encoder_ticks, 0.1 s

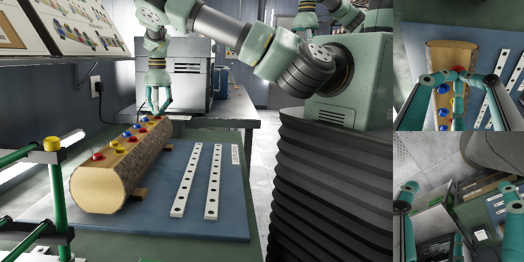R joints 118 31 -73 109 -110 142 123, 363 -124 337, 0 0 -100, 0 100 0, 142, tips 0 -82 147, 71 41 147, -71 41 147. L joints -48 132 35 91 -87 83 -89, 505 392 137, 0 0 -100, 1 -100 0, 3, tips 0 9 145, 8 -5 144, -8 -5 144. Torso joints 329. Base. Camera -405 731 331, 85 -46 -26, -47 -88 2
3389,2399,1222,3286,795,3658,3447,142,0,-82,147,71,41,147,-71,41,147,1498,3546,2447,3082,1062,2997,1037,3,0,9,145,8,-5,144,-8,-5,144,329,0,0,2048

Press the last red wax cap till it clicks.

3390,2400,1227,3292,797,3660,3453,142,0,-82,147,71,41,147,-71,41,147,1545,3537,2439,3133,1057,3015,1062,65,0,42,147,35,-20,147,-36,-20,147,329,0,0,2048
